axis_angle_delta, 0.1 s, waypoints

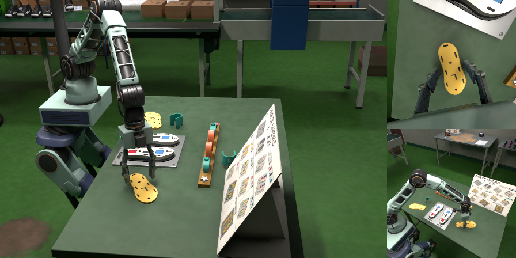R 368 -419 859, 0 0 -100, 82 58 0, 74. Base. Camera 719 -1611 1616, -12 89 -43, 99 13 -3

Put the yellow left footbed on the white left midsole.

position: 0.0 0.0 -1.4; rotation: -0.56 -0.19 0.81 0.1
base: 0.0 0.0 0.0
